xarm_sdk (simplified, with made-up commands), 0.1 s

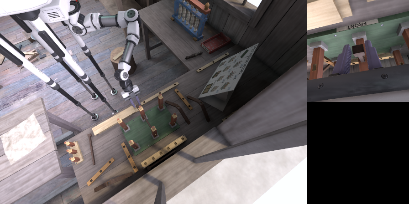R 500 -513 109, 18 -50 -85, 94 35 0, 28. Base. Camera 586 -932 956, 3 43 -90, 98 -19 -6
arm.set_servo_cartesian([500.3, -513.3, 108.7, -179.7, 32.1, 110.8])
arm.set_gripper_position(215)
base.move(0.0, 0.0, 0.0)

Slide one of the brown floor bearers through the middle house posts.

arm.set_servo_cartesian([502.8, -522.0, 111.8, -180.0, 31.7, 110.6])
base.move(-0.1, 0.2, 0.0)
